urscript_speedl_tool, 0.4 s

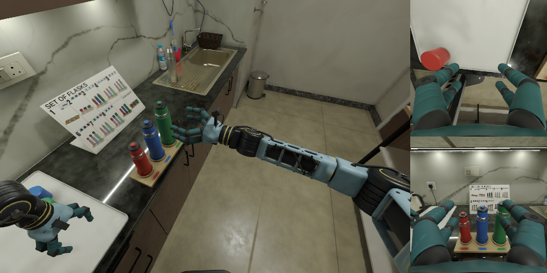R -72 371 404, -92 0 39, 39 0 92, 82, tips 19 -49 131, 19 49 131, -19 48 131, -19 -49 131. L -384 548 126, 1 100 1, 27 -1 96, 65, tips 19 41 131, 19 -41 131, -19 -40 131, -19 41 131. Base. Camera 1545, 0 74 68, 100 0 0

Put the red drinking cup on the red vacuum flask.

speedl(in_tool([0.000, 0.000, 0.000, 0.00, 0.00, 0.00]), a=5) # right
rq_move(68) # right
set_thumb([0.000, 0.000, 0.000]) # right
set_index([0.000, 0.000, 0.000]) # right
set_middle([0.000, 0.000, 0.000]) # right
set_ring([0.000, 0.000, 0.000]) # right
speedl(in_tool([0.008, -0.232, 0.072, 0.00, 0.01, -0.07]), a=5) # left
rq_move(106) # left
set_thumb([0.000, 0.000, 0.000]) # left
set_index([0.000, 0.000, 0.000]) # left
set_middle([0.000, 0.000, 0.000]) # left
set_ring([0.000, 0.000, 0.000]) # left
set_base([0.000, 0.000, 0.000])
